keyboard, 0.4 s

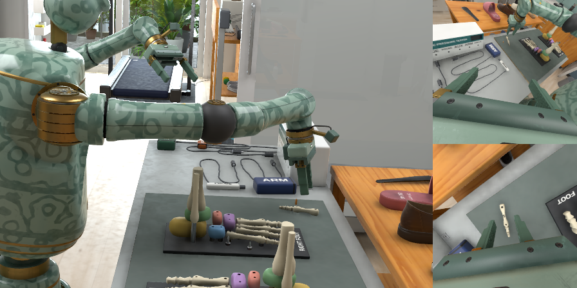R 259 551 1519, 20 98 -6, -32 0 -95, 40. L -88 357 1879, 58 57 -59, -67 -9 -74, 110. Base. Camera 635, 2 28 96, 100 -6 0

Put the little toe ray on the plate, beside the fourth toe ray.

R> f1 w1
